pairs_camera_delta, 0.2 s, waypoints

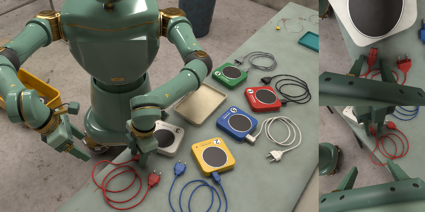R -219 114 841, 49 54 68, 36 59 -72, 80. L -65 158 915, -14 72 68, 51 64 -58, 42. Camera 798, 3 -68 -74

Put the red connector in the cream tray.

R: position x=+0 y=+0 z=+0 | L: position x=+0 y=+2 z=+3 rotation rx=-0.2 ry=+0.1 rz=+0.1
